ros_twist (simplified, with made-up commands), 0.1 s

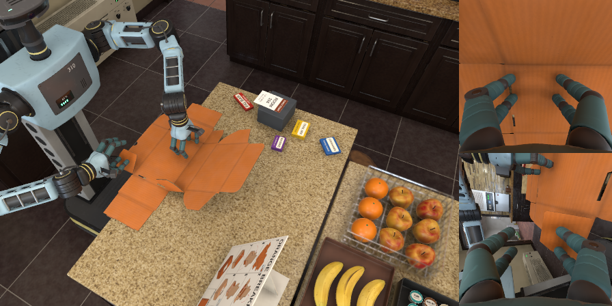R 371 -91 945, 5 94 -34, 14 -35 -93, 61, tips 19 -39 131, 19 39 131, -19 39 131, -19 -39 131. L 540 67 889, 8 0 -100, 0 -100 0, 60, tips 19 39 131, 19 -38 131, -19 -38 131, -19 36 131. Base. Camera 1046 -546 1883, -28 53 -80, 89 46 -1

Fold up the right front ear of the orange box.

right_twist: {linear: {x: -0.012, y: 0.060, z: -0.089}, angular: {x: -0.04, y: -0.44, z: 0.01}}
right_gripper: {position: 0.060}
right_thumb: {thumb_x: 0.000, thumb_y: 0.000, thumb_z: 0.000}
right_index: {index_x: 0.000, index_y: 0.000, index_z: 0.000}
right_middle: {middle_x: 0.000, middle_y: 0.000, middle_z: 0.000}
right_ring: {ring_x: 0.000, ring_y: 0.000, ring_z: 0.000}
left_twist: {linear: {x: 0.000, y: 0.000, z: 0.000}, angular: {x: 0.00, y: 0.00, z: 0.00}}
left_gripper: {position: 0.061}
left_thumb: {thumb_x: 0.000, thumb_y: 0.000, thumb_z: 0.000}
left_index: {index_x: 0.000, index_y: 0.000, index_z: 0.000}
left_middle: {middle_x: 0.000, middle_y: 0.000, middle_z: 0.000}
left_ring: {ring_x: 0.000, ring_y: 0.010, ring_z: 0.000}
cmd_vel: {linear: {x: 0.000, y: 0.000}, angular: {z: 0.00}}
